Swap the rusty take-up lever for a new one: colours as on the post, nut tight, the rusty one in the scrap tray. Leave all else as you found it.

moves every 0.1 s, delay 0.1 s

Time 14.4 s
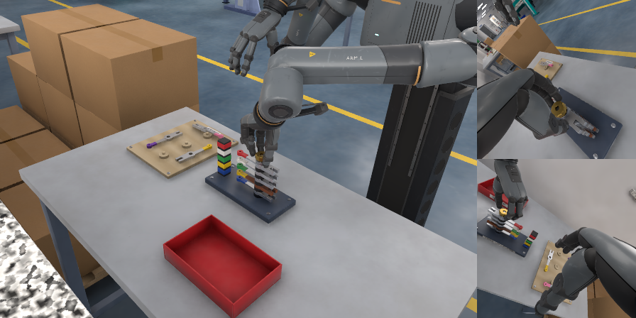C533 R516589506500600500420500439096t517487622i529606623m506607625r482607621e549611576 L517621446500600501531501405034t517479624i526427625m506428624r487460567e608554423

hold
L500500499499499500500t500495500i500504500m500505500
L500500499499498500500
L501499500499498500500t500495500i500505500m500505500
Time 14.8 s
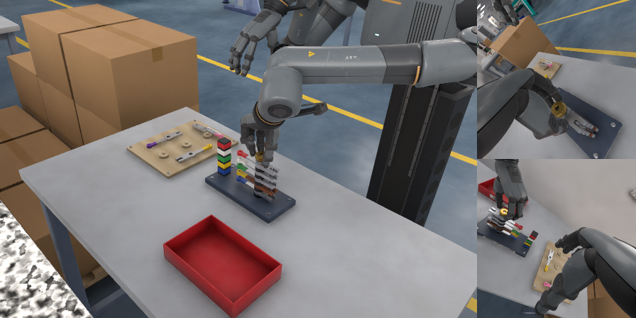C533 R516589506500600500420500439096t517487622i529606623m506607625r482607621e549611576 L517620446500600500531500405032t517478624i526428625m506429625r487460567e608554423

L501499500500498500500t500496500i500499500m500505500
L500500499500498500500t500496500m500500499
L500500499500496500500t500496500m500499500
L501500500500488500500t500498499i500504499m500503499
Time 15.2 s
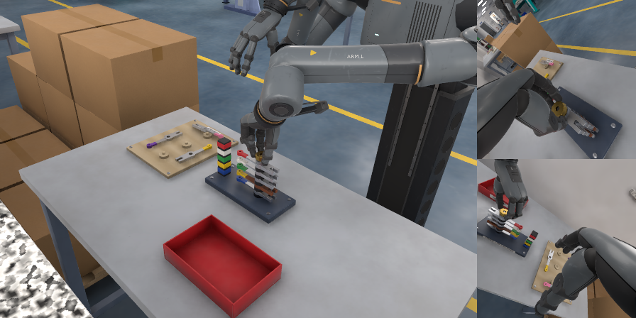C533 R516589506500600500420500439096t517487622i529606623m506607625r482607621e549611576 L517620446500600500534500406025t517472624i526429625m506433625r487460567e609554422

L501500500500477500500t501493498i499508499m500508498r500500497
R501499500 L501500500500469500500m500507498
L501499500500465501500t501491497r500500497e520475487
L501499499500463501500t501489497i499507498m500505498r500500497
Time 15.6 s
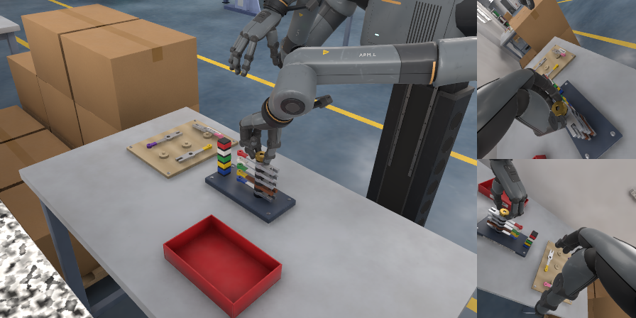C533 R516589506500600500420500439096t517487622i529606623m506607625r482607621e549611576 L517620446501600499561499421022t517471623i526431625m506435624r487459564e615551417

L500499500501466501500t502487496m500506498r500500497
L500499500501470501500t502486496i499509498m500507498r500500497e506474499
L500499501500472501500t502485496r500500497
L500499501500471500500t501490498i500506499m500504499
